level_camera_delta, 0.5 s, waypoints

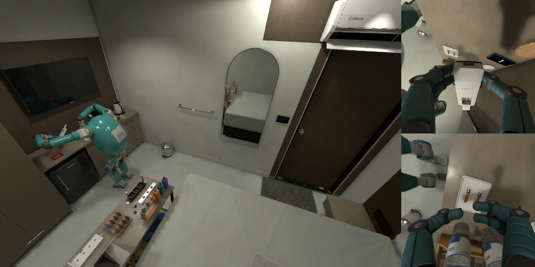R -1606 1311 1852, 0 100 0, -100 0 4, 15, tips 0 -17 129, 12 16 131, -12 16 131. L -1800 1250 1638, 26 62 74, -97 19 18, 44, tips 0 31 145, 12 -30 146, -12 -30 146. Base. Camera 1414, 1 57 82, 100 -2 0

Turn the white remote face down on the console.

R500500500500394500501t500501499i500500499m500500499 L515529482479510513485t500477493i500520495m500520495 B500500500
